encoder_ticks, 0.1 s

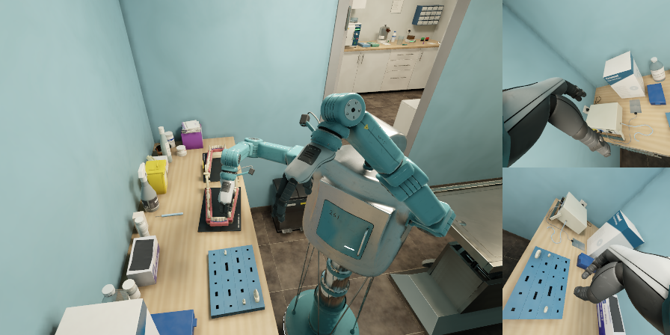R joints -4 79 25 123 89 -75 2, 374 -374 324, 0 -1 -100, 89 46 -1, 10, tips 15 29 124, 15 65 126, 7 43 74. L joints 139 -15 -66 19 71 -102 33, 485 -5 693, 8 0 -100, -100 0 -8, 96, tips 15 12 123, 21 -106 124, 4 -106 125. Torso joints 488. Base. Camera 873 234 1108, -59 -56 -58, -69 73 -1
2000,2948,2331,3448,3060,1193,2074,10,15,29,124,15,65,126,7,43,74,3625,1878,1294,2266,2851,884,2426,96,15,12,123,21,-106,124,4,-106,125,488,0,0,2048

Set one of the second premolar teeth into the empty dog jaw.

1991,2921,2318,3498,3062,1203,2020,10,15,29,124,15,65,126,7,43,74,3625,1879,1294,2268,2851,883,2427,96,15,12,123,21,-106,124,4,-106,125,488,0,0,2048
